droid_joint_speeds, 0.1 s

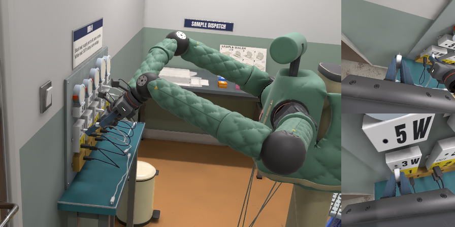R joints 114 -2 -115 84 67 -67 -83, 878 266 974, 74 -1 -68, -1 -100 0, 12. L joints 126 72 -112 116 72 -64 -131, 786 444 1086, 71 0 -71, 0 -100 0, 12. Torso joints 523. Base. Camera 524 1734 1591, 3 -94 -33, -100 -6 8

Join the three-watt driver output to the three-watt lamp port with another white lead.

[-0.05, -0.02, 0.00, -0.13, 0.01, 0.04, -0.09, 1.00, -0.01, -0.01, 0.00, -0.01, 0.00, 0.01, 0.00, 1.00, 0.000, 0.000, 0.000, 0.00]
